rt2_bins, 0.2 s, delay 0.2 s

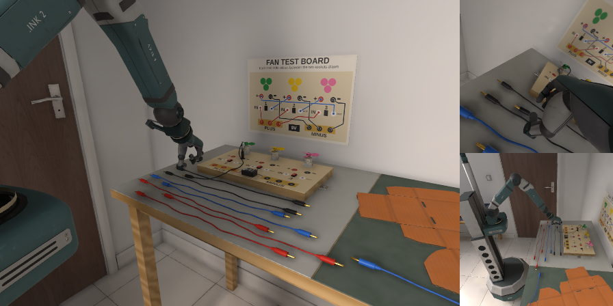R 646 -15 44, 6 21 -98, 94 -34 -2, 14, tips 17 26 106, 17 67 107, 6 43 74. Base. Camera -124 -415 364, 90 30 -31, 31 -95 -3

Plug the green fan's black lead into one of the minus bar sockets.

0 129 128 124 129 127 128 234 128 132 127 129 123 126 128 128 127 128 128 128
